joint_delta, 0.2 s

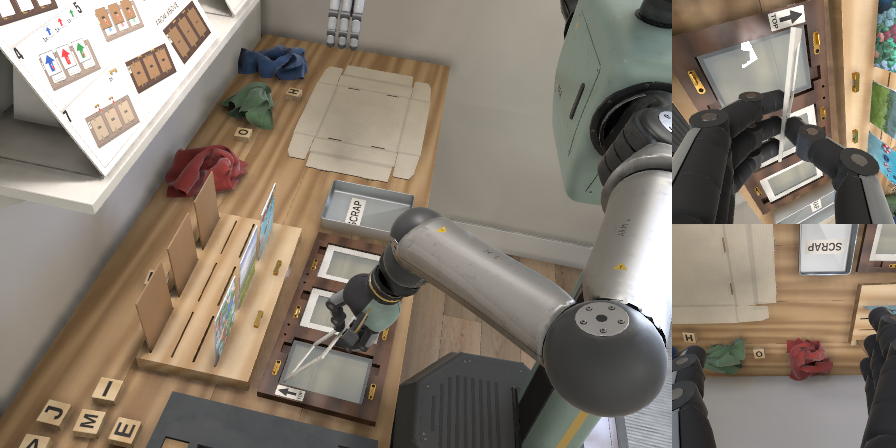R joints 142 36 -134 100 -75 37 52, 530 -279 408, 0 0 -100, 0 100 0, 126, tips 0 -75 145, 23 74 147, 0 74 147, -23 74 147. L joints 100 74 -122 133 -53 -24 -62, 432 286 148, 34 -14 -93, 86 -36 36, 0, tips 0 8 144, 23 -7 146, 0 -7 146, -23 -8 146. Torso joints 791. Base. Camera 414 912 963, 6 -73 -68, -99 -15 8

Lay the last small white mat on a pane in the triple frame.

R500500500500500500500500 L483469501502502458581500t500488495i500509496m500507497r500507497 B500500500
